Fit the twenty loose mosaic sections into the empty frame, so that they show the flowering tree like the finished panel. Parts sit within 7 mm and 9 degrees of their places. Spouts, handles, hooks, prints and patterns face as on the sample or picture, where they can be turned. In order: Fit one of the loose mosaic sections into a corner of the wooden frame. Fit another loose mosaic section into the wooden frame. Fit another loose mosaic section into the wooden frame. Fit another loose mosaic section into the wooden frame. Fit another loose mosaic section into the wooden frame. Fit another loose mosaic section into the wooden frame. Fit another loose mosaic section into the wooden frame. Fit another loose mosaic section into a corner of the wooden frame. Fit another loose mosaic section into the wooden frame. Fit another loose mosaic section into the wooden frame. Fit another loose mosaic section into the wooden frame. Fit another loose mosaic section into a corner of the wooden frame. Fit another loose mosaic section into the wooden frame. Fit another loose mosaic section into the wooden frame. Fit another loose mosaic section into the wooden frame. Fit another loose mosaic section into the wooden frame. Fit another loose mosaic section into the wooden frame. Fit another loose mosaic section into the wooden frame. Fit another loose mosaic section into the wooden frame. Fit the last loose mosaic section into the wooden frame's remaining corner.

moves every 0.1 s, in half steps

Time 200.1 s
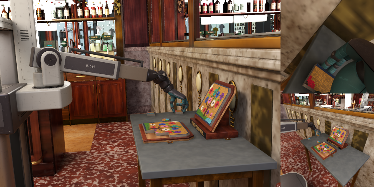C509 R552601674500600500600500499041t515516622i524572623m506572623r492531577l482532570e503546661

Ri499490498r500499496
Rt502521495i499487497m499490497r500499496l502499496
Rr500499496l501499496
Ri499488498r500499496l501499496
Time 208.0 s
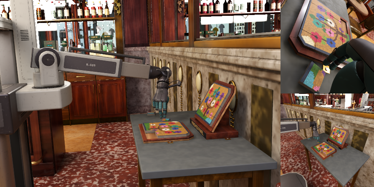C509 R526596627500600500474500403054t515513622i524581623m506582622r492532578l482532570e507541647

R508540488
R504522496
hold
R500502500
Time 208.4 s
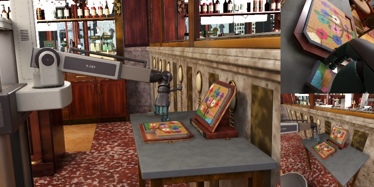C509 R527601626500600500473500404054t515513622i524581623m506582622r492532578l482532570e508545646

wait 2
Rt500502500i500498500m500499500
R501502499t500505500i500495500m500496500
Ri500495500
Ri500495500m500496500
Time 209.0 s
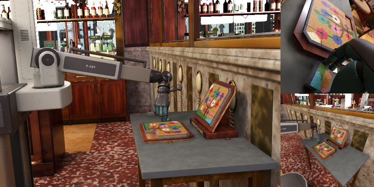C509 R527601626500600500474500404047t515516622i524578623m506579623r492532578l482532570e508546646

Rt500497500i499500500m500496500
Ri500501500m500496500
Ri500501500m500496500
Rt500503500i500499500m500499500
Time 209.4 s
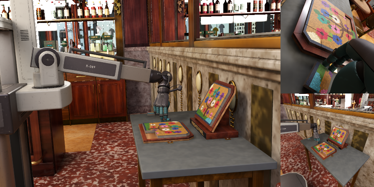C509 R527601626500600500474500404049t515513622i524578623m506575623r492532578l482532570e508546646

Rt501511498i500495499m500497499r500499497l501500498
Rt501518497i499491499m500494498r500499496l501499496
Rt501518496i499491499m500491497r500499496l502499496
Rt501517496i499490499m500489497r500499496l502499496
Rr500499496l502500496
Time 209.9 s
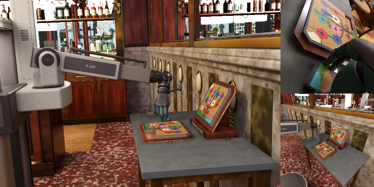C509 R527601626500600500474500404044t515517622i523576623m507575622r492530575l483531566e508546646

Rr500499496l501499496
Rt501518497m499490498r500499496l501499496
Rr500499496l500499496
R500500497
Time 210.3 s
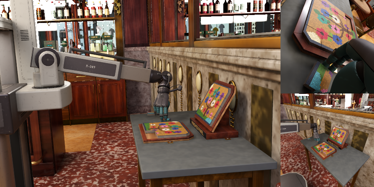C509 R527601626500600500474500404043t515516622i523575623m506574623r492529570l484530560e508546646

Rt501518496r500499496
Rr500499496l500501499
hold
R501488499r500500496l500501499
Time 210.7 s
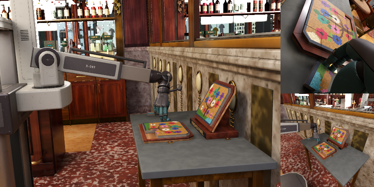C509 R527601626500600500474500404043t515516622i523575623m506574623r492528567l483530558e507546646

R503470497500498500500
R509460490500484500500
R520464475501462501500
R528474463503444500500
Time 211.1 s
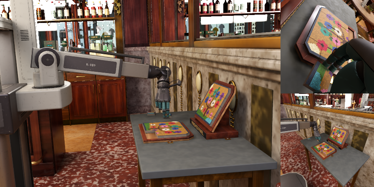C509 R529593622500600501492501400043t515516622i523575623m506574623r492528565l483531557e506540644

R530484457504434498500
R527492455504428498500
R523496454504426498500
R520498454504428496500
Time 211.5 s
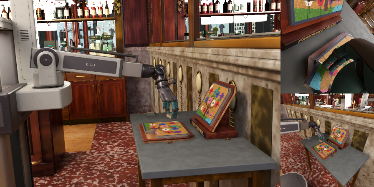C509 R535592613498600504543504410043t515516622i523575623m506574623r492528565l483531557e498537631

R518500454505428494500
R512500454505426494500
R506500454505426494500
R503500455505428494500t500518496r500501498
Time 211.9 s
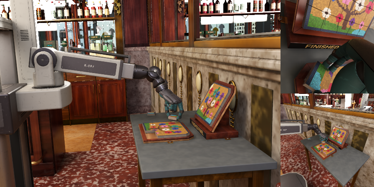C509 R537592604498600507583505445043t515516622i523575623m506574623r492528565l483531557e489536613

R499500453505428494500
R495500455505428494500
R491500454507428493500
R488500454505428491500
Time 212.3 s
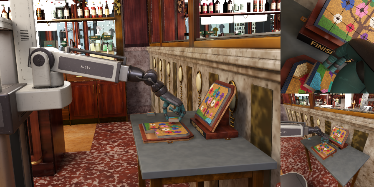C509 R535592595498599510600503496043t515516622i523575623m506575623r492529564l483531557e485537593

R485500454505428491500
R481500456507428493500
R475498456508428491500
R471498455508428491500
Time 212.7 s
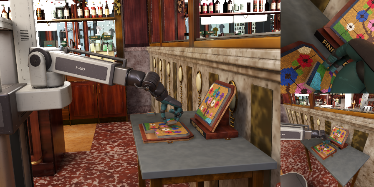C509 R530592585498599513588495547043t515516622i523575623m506575623r492529564l483531557e486538573

R467500456507428490500
R463502458507428490500
R460502458507428493500
R454504458507428493500
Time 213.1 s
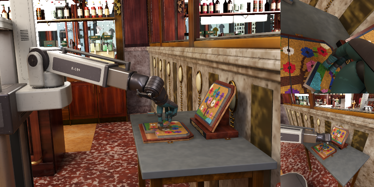C509 R522592577499599516552487585043t514516622i523575623m506575623r492529564l483531557e489541556

R450506457505428491500
R449506461505432491500
R450506466505438494500
R458504472504450496500
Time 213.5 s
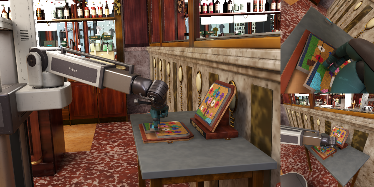C509 R511593569499598519506481598043t514516622i523575623m506575623r492529564l483531557e493544545

R469502480503462497500
R481502488501476499500
R493502493
hold
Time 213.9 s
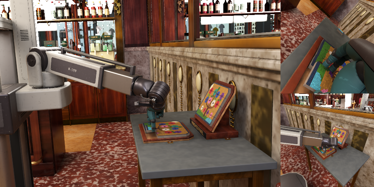C509 R508593566498598520492480598043t514516622i523575623m506575623r492529564l483531557e494544542

hold
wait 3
R500500503
hold
hold
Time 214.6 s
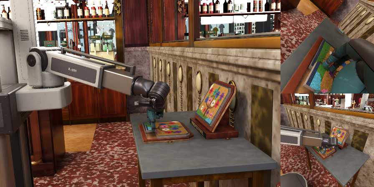C509 R508593567497598519492480598043t514516622i523575623m506575623r492529564l483531557e494544543

hold
R500510500
R500522500500502500500
R500522500
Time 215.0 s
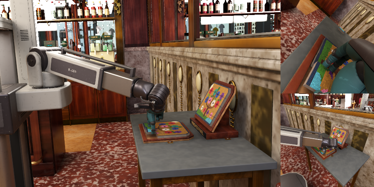C509 R507596567498598520493480598043t514516622i523575623m506575623r492529564l483531557e494546543

R500514503
R502508504
R502504504
hold
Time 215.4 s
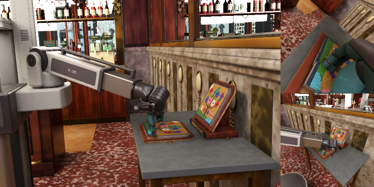C509 R507598567498598520493480598043t514516622i523575623m506575623r492529564l483531557e494548543

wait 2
R500500503t501509499i500496500m500495499
R502502504500502500500t501500500i500501500m500501500r500500501
Rt500499500r500500501
R501500501m500501500r500500499
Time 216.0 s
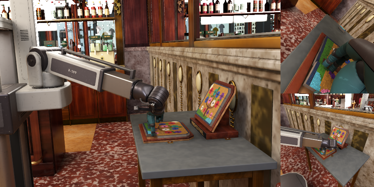C509 R507598568498598520494480598046t515515622i523577623m506576623r493529565l483531557e494548544

Rt499499500i500501500r500500499
R501496501m500501500
R501480501t500495500i500505500m500505500r500500501
R507464507499502501500t500493500i500509501m500510500r499500503l500499505
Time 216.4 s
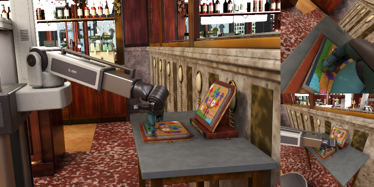C509 R507597568498598520494480598048t514514622i523577623m506577623r493529565l483531557e494547544

R526458531497514503500i500509500m500509500r499499506l499500509
R544460559496528504500m500506500r499501509l500500506
R559476583496540507500l500501504
R569490600495548509500t501500500r500502505l500501502
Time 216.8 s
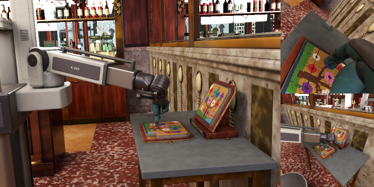C509 R514589576498598517508483598065t514507622i523587623m506587623r492529573l482530564e496540554

R568498610493552507500r500502504l500502506
R561500614493556505500
R551502619493560505500
R543502620493562505500
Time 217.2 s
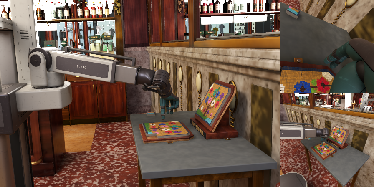C509 R528588603497599512551491586065t515507622i523587623m506587623r492531578l482532569e496537577

R532500623493564505500l500500501
R520500626494566503500l500500501
R506500630493566502500
R494502629490568502500
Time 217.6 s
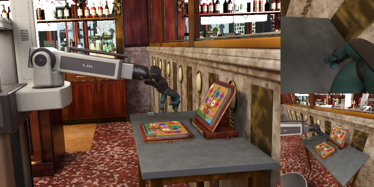C509 R533589629498600507585498553065t515507622i523587623m506587623r492531578l482532570e488535607

R479500627492568500500
R466500623493566499500
R460498610496558499500
R461498591496550499500
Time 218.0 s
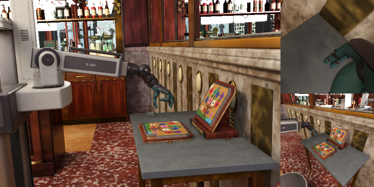C509 R526589655499600502600501509065t515507622i523587623m506587623r492531578l482532570e477534639

R468500565496538499500
R475500542499526499500
R487500520500514500500
hold
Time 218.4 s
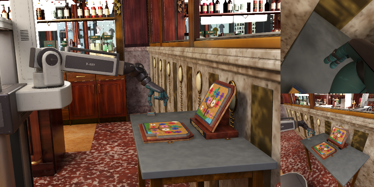C509 R521588665501600500599499488065t515507622i523587623m506587623r492531578l482532570e471534653

hold
hold
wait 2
R503500497
hold
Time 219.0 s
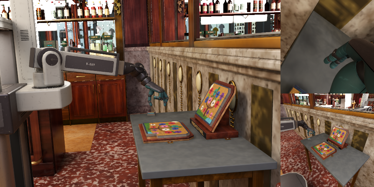C509 R521588665500600500599500488065t515507622i523587623m506587623r492531578l482532570e472534653

hold
hold
B496500500
B484502500
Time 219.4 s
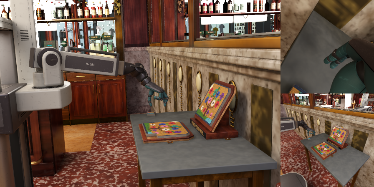C509 R520589665500600500599500488065t515507622i523587623m506587623r492531578l482532570e471534652

B470504500
B464504500
B469503500
R503502497 B483502500
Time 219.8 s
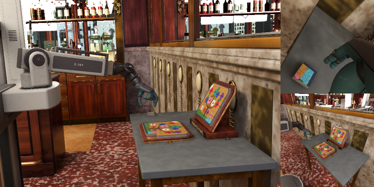C509 R505588664501600500599499488065t515507622i523587623m506587623r492531578l482532570e458534652

hold
hold
hold
hold
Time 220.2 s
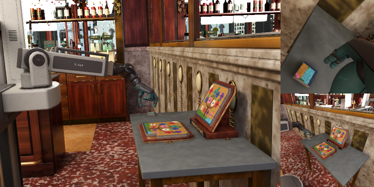C509 R506589664500600500599500488065t515507622i523587623m506587623r492531578l482532570e457534652

hold
hold
hold
R516518512500502500500t500503500i500501500m500497500
R527536524t500506500i500498500m500495500
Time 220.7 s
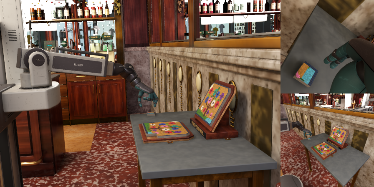C509 R507590665500600500599500487064t515508622i523587623m506587623r492531578l482532570e458535653

R527550524501502501500
R518552516501502501500i500497500m500495500
R510540507500502500500i500497500m500495500
R504524501i500497500m500495500
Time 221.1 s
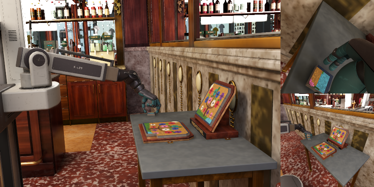C509 R511600669500600500599500486054t515513622i523584623m506580623r492531578l482532570e462544657

Rt500502500i500497500m500495500
Rt500503500i500497500m500495500
Rt500503500i500497500m500495500
R501500499t500503500i500497500m500495500
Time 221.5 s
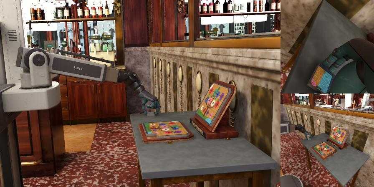C509 R511601669500600500599500486047t516516622i523581623m506574623r492531578l482532570e462545657

Rt499503500i500497500m500495500
Ri500497500m500499500
Rt500498500i500497500
Ri500495500
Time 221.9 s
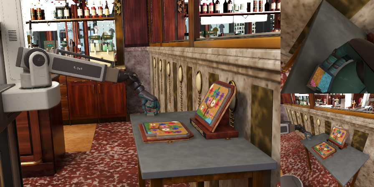C509 R511601669500600500599500486044t515516622i523577623m506573623r492531578l482532570e462545657

Ri500494500
Ri500493500
Ri500493500
Rt500502500i500496500m500499500
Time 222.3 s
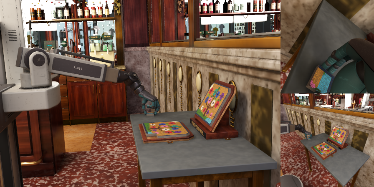C509 R511601669500600500599500486043t515514622i523570623m506572623r492531578l482532570e462545657

Rt500510498i500496499m500496498r500500498
Rt501518497i499493499m500492498r500499496l501499497
Rt502522495i499490498m500491497l501499496
Rt502520496r500499496l502499496
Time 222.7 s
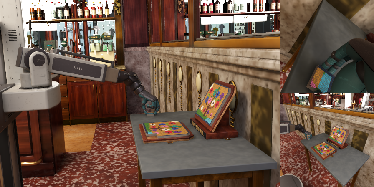C509 R511601669500600500599500486039t515516622i524570623m506570622r492531576l482532568e462545657

Rt502521495i499488497m500490497r500499496l502499496
Rr500499496l501500496
Rr500499496l501499496
Rr500499496l501499496
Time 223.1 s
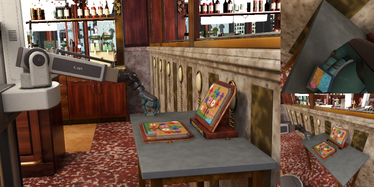C509 R511601669500600500599500486038t515516622i524570623m506570622r492530572l484531562e462545657

Rr500499496l501500496
R501496499r500499496
R503480497r500499496
R502464489501504501500r500500496l500501499
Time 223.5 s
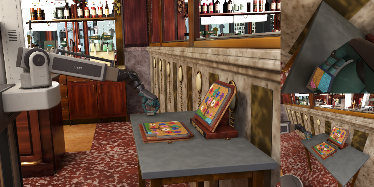C509 R511598669500600500599500485038t515516622i524570623m506570622r492528567l484531558e462543657

R506462457501514501500
R512468424503524500500
R513482399504534501500t503521495r500500497
R514494383504538501500
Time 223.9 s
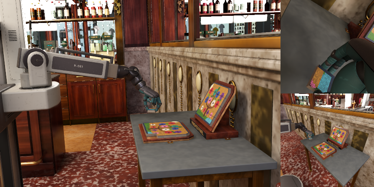C509 R513593655500600503595501470038t515516622i524570623m506570622r492529565l484531557e464538648

R512498376504540501500
R509500376503542503500
R507500376503542503500
R505500375503542503500
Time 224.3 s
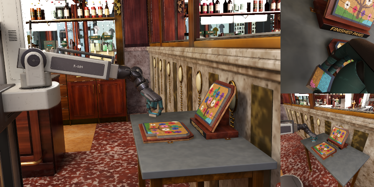C509 R515593626499600507580505440038t516516622i524570623m506570622r492529565l483531557e467537632

R501500374504542504500
R499500375503542506500
R497500376502542504500
R494500376502542504500
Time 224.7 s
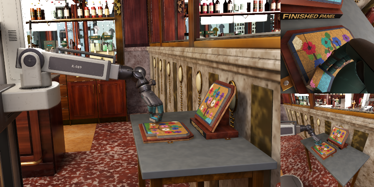C509 R514593599499599511558509419038t516516622i524570623m506570622r492529565l483531557e471536615

R491500376503540506500
R488502376503540506500
R484502378502540507500
R483504379502540507500
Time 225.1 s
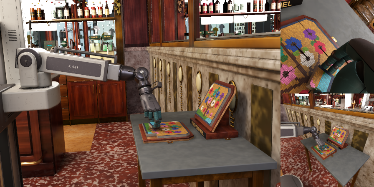C509 R511593574499599515531514406038t516516622i524570623m506570622r492529565l483531557e475535596

R483506390502536507500
R484508405502532507500
R488506427502524504500
R492504449500516503500
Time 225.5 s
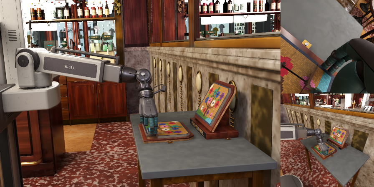C509 R507594555499598517511517402038t516516622i524570623m506570622r492529565l483531557e478536580

R496500475
R501500493499502501500
hold
hold
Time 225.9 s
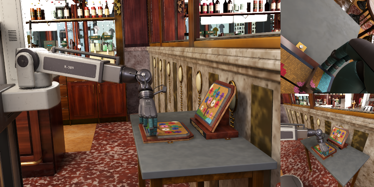C509 R507594553498599517508517402038t516516622i524570623m506570622r492529565l483531557e478536578

R500500500
hold
hold
R500500503
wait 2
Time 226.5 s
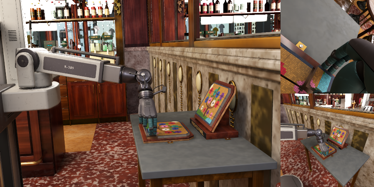C509 R507594554498599517508517402038t516516622i524570623m506570622r492529565l483531557e478536578

hold
R501508499500498500500
R501514499501496501500
R503516500
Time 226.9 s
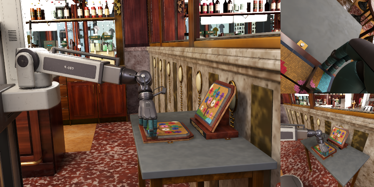C509 R507596553497598517510517402038t516516622i524570623m506570622r492529565l483531557e478537578

R503512500
R501508501
R500504500
hold
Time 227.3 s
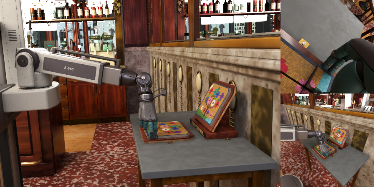C509 R507598553497598517510517402038t516516622i524570623m506570622r492529565l483531557e478539578

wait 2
R501500501t501511498i499494499m500495499r500500499l500499500
R503500503499500501500t499500500i500501500m500501500r500500501l500500501
Rt500499500r499500500l500501500
Rr500500499l500501500
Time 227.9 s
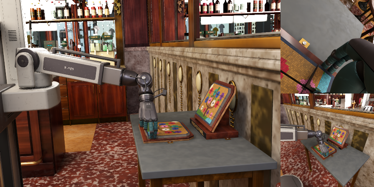C509 R507598554497599517510517402041t516515622i524571623m507571623r492529565l483531557e479539578

Rt500499500i500501500m500501500r500500499
R501498501
R501482501t500495500i500505500m500505500r500500501l501500501
R503462500t500493500i500511500m500511500r499501505l500500504
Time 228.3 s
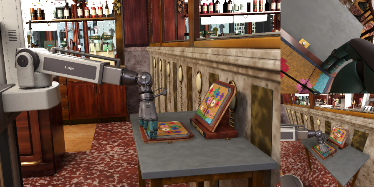C509 R507596554497599517510517402045t516513622i524573623m507573623r492529565l483532557e479538578

R501438501499500499500t499491500i500513500m500514500r499501506l500500509
R500420506496500499500t499491500i499513500m500514500l499500510
R504416514490500499500t499491500i500512499m500512500r500501503l499500506
R505424521483500498500t500493500i500509499m500509500r500501503
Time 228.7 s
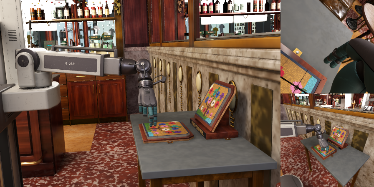C509 R507581555498599513510513401073t515502622i524589623m507590623r492530572l482531565e478525581

R507454528481500497500t500497500r500501503l500501502
R506484529481500497500r500501503l501501502
R505500518486500498500t500501500r500501503l501501502
Rr500501503l500501502
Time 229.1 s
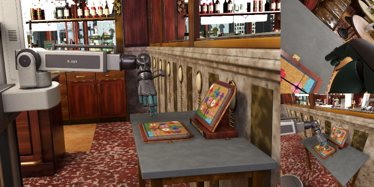C509 R508574560500600500510500401081t515499622i524594622m507595623r492531576l482532567e477523590

Rt500501500
Rl500500503
hold
hold
